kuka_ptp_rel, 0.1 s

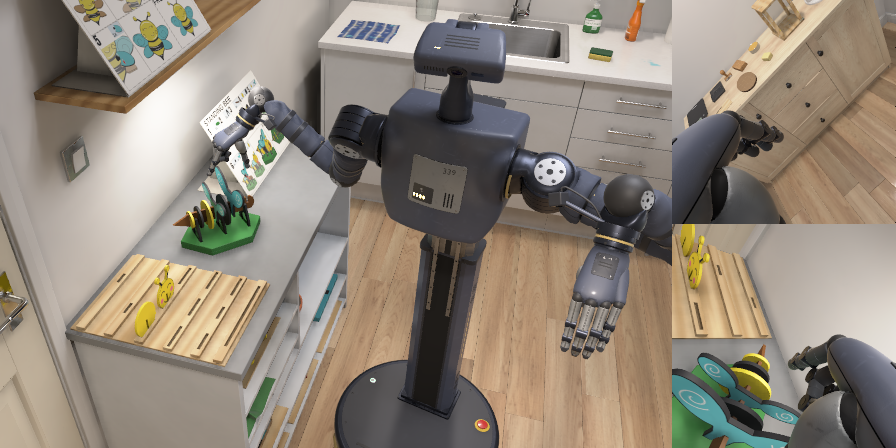R joints -37 17 106 105 69 -95 -40, 9 -656 227, 6 -6 -100, 85 -52 8, 71, tips 15 -12 123, 16 105 124, 6 43 75, -10 41 66, -21 39 59. L joints 56 79 -17 125 83 -98 38, 422 358 457, 0 0 -100, -100 0 0, 96, tips 15 12 123, 21 -106 124, 4 -106 125, -13 -107 122, -28 -104 102. Torso joints 790. Base. Camera 1286 347 1223, -71 -36 -60, -46 89 2

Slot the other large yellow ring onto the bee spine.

R: PTP_REL {A1 1.26, A2 -0.48, A3 -1.56, A4 2.13, A5 -1.88, A6 1.05, A7 2.34}
R: GRIP(55.6)
R: SET_thumb({thumb_x 0.0, thumb_y 8.6, thumb_z 0.5})
R: SET_index({index_x 0.0, index_y -6.1, index_z 0.4})
L: PTP_REL {A1 0.02, A2 -0.12, A3 -0.09, A4 -0.11, A5 -0.11, A6 -0.03, A7 -0.06}
